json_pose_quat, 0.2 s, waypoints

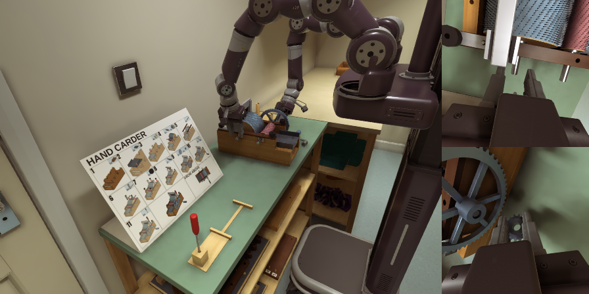R 413 -91 62, 12 61 -78, 63 -65 -42, 23. L 481 174 138, 3 -31 -95, -100 -10 0, 32. Base. Camera -5 954 581, 52 -71 -48, -83 -56 -7
{"right": {"position": [0.413, -0.091, 0.062], "rotation": [0.289, -0.895, -0.300, -0.162], "gripper": 0.023}, "left": {"position": [0.481, 0.174, 0.138], "rotation": [0.108, 0.731, -0.664, 0.116], "gripper": 0.032}, "base": [0.000, 0.000, 0.000]}

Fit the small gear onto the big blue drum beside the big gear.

{"right": {"position": [0.433, -0.099, 0.076], "rotation": [0.372, -0.922, -0.046, -0.098], "gripper": 0.000}, "left": {"position": [0.481, 0.173, 0.138], "rotation": [0.108, 0.731, -0.664, 0.114]}}
